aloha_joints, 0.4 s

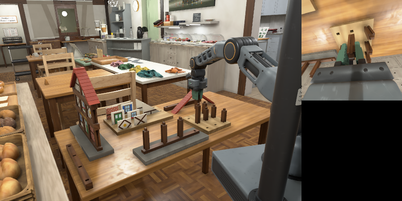R joints -5 57 56 0 67 -16, 664 55 136, 1 0 -100, 37 -93 0, 20. Torso joints 463. Base. Camera -402 496 521, 93 -16 -33, -18 -98 -4
[-0.092, 0.987, 0.977, -0.004, 1.172, -0.282, 0.21, 0.463, 0.000, 0.000, 0.000]

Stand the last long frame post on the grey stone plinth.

[-0.097, 0.859, 0.922, 0.001, 1.358, -0.347, 0.00, 0.463, 0.000, 0.000, 0.000]
